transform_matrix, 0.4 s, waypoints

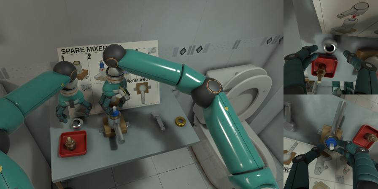R 558 28 981, -1 1 -100, -33 94 1, 31, tips 0 -25 145, 12 24 146, -12 24 147. L 612 178 905, 0 0 -100, -2 -100 0, 66, tips 0 42 145, 12 -41 146, -12 -41 147. Camera 76 139 1583, 63 -28 -73, -32 -94 9
right matrix: -0.944 -0.330 -0.010 0.558 -0.331 0.944 0.009 0.028 0.006 0.011 -1.000 0.981; gripper: 0.031; thumb: 0.000 -0.025 0.145; index: 0.012 0.024 0.146; middle: -0.012 0.024 0.147
left matrix: 1.000 -0.019 0.003 0.612 -0.019 -1.000 0.005 0.178 0.003 -0.005 -1.000 0.905; gripper: 0.066; thumb: 0.000 0.042 0.145; index: 0.012 -0.041 0.146; middle: -0.012 -0.041 0.147

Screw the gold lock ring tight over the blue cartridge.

right matrix: -0.871 -0.492 0.005 0.549 -0.492 0.871 -0.003 -0.018 -0.003 -0.005 -1.000 1.012; gripper: 0.040; thumb: 0.000 -0.030 0.146; index: 0.012 0.028 0.146; middle: -0.012 0.029 0.147
left matrix: 1.000 -0.019 0.004 0.612 -0.019 -1.000 0.005 0.178 0.003 -0.005 -1.000 0.905; gripper: 0.067; thumb: 0.000 0.043 0.145
